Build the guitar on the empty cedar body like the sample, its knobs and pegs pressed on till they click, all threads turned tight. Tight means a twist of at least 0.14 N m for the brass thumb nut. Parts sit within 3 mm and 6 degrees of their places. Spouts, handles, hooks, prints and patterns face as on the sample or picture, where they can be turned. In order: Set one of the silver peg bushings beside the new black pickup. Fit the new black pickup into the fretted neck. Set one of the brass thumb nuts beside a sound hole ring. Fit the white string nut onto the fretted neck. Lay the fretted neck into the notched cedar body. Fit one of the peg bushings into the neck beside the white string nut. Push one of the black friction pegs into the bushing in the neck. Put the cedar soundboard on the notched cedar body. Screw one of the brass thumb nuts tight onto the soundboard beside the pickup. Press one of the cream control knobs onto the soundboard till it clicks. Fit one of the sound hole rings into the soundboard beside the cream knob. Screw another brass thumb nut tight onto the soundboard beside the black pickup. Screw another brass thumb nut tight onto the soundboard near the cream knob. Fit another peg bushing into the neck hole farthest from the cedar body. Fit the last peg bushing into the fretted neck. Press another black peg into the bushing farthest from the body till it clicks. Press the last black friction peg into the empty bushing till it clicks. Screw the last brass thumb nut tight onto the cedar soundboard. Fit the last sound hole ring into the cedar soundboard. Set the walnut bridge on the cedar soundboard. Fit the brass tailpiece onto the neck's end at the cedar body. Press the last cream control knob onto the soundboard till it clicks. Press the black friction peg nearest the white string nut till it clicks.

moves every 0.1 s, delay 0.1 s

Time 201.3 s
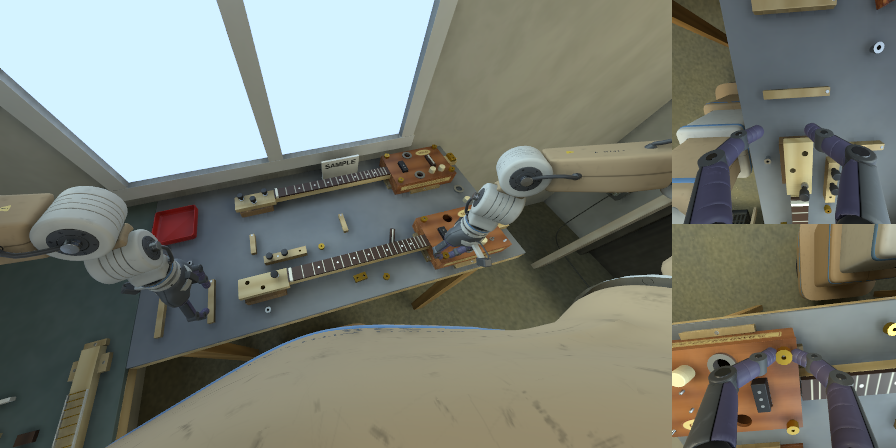C558 R577646317500600500400500499013t500485645i500514646e619548301 L421637286500600500475500597047t500532646i500468646e378542268 E486557

R500499499500560500500
R500498499500561500500
R499498499500560500500
R499498499500560500500e497501502
R500498499500558500500
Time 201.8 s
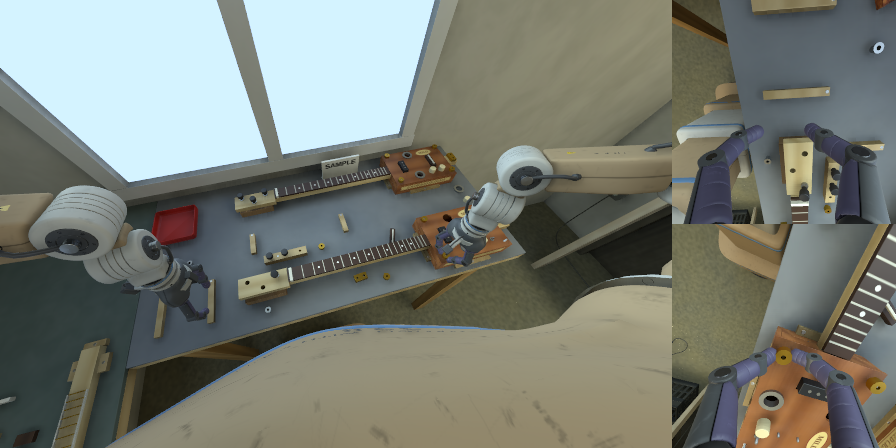C558 R577647317500600500464500593013t500485645i500514646e619549300 L421637286500600500475500597047t500532646i500468646e378542268 E486557

R500498499500548500500
R499499498500535500500t500509497i500487495
R499498499500518500500t500503499i500495499
R500498499500502500500t500499500i500501500
R500498498500488500500t500497500i500503500
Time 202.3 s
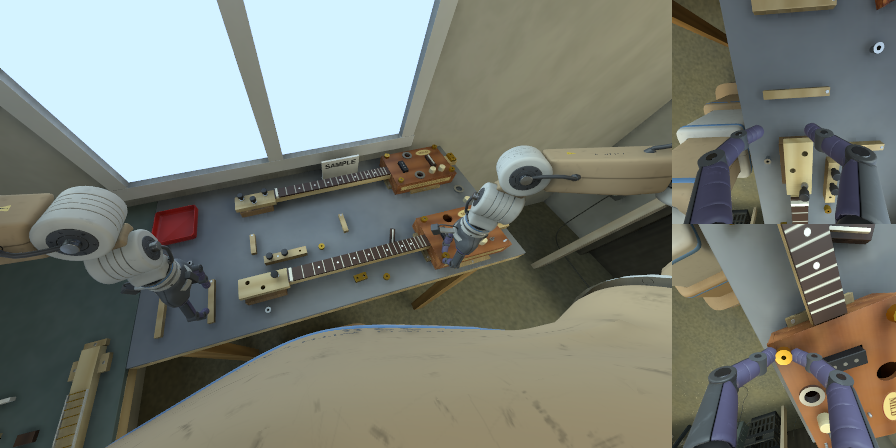C558 R577647317500600500515500599015t500483646i500515647e620550300 L421637286500600500475500597047t500532646i500468646e378542267 E486557

R499499498500476500500t500497500i500504500
R499499499501460500500
R500499499501447500500e498496503
R500498498500442500500
R499498499500440500500i500501500
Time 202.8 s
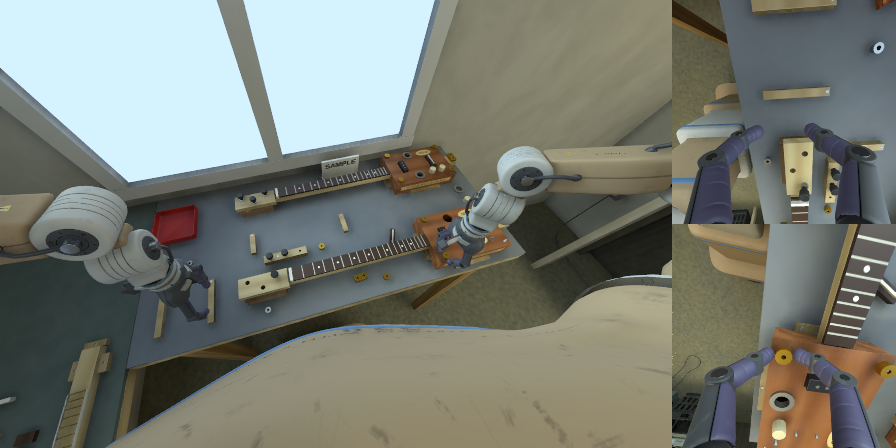C558 R577647317500600500452500587022t500481646i500519646e620549300 L421637286500600500475500597047t500532646i500468646e378542268 E486557

R499498499500440500500t500499500i500501500
R500498499500440500500i500501500
R500499499500440500500t500499500i500501500
R500499499500440500500e497496504
R499498499501440500500
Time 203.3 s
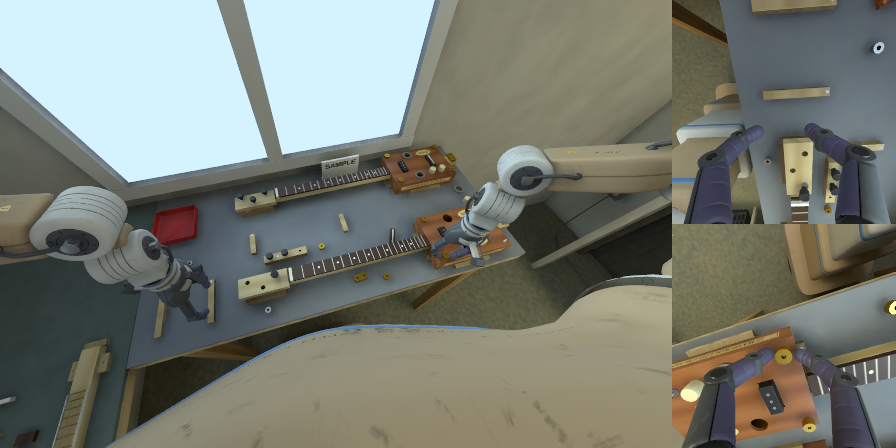C558 R577647317499600500400499497024t500480646i500520647e620549300 L421638286500600500475500597047t500532646i500468646e378542268 E486557

R499498499501439500500
R500499498500440499500
R500499498500439499500
R500498499500441500500e497496504
R499498499500441500500
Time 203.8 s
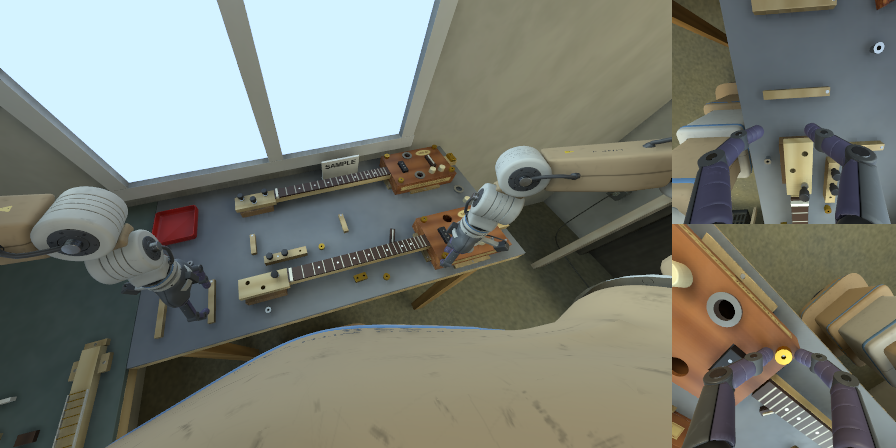C558 R577647317500600500459500409024t500479646i500520647e619548301 L421638286500600500475500597047t500532646i500468646e378542267 E486557

R499498499500441500500
R500499499500439500500
R500499499500439500500
R500498498500439500500e498495503
R499498498500440500500
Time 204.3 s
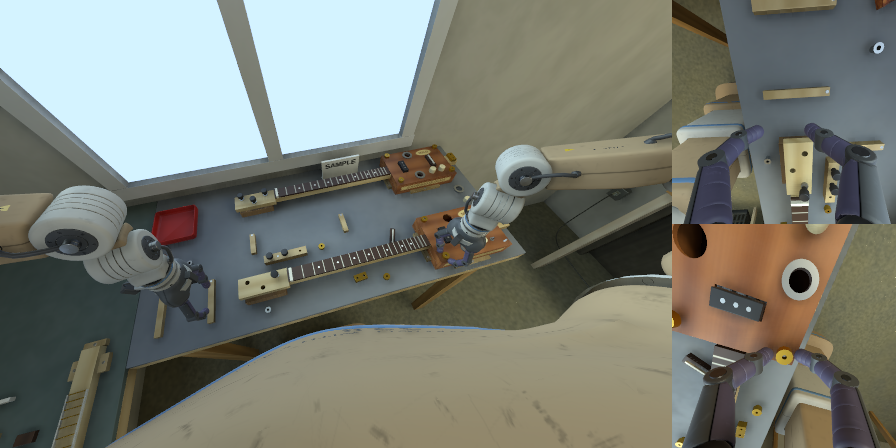C558 R577646317500600500563500422024t500479646i500520647e618546302 L421637286500600500475500597047t500532646i500468646e378542267 E486557

R499499499500441500500
R500499499500440501500
R500498499500440501500
R500498499500440500500e497495504
R499499499500441500500t500505500i500495500
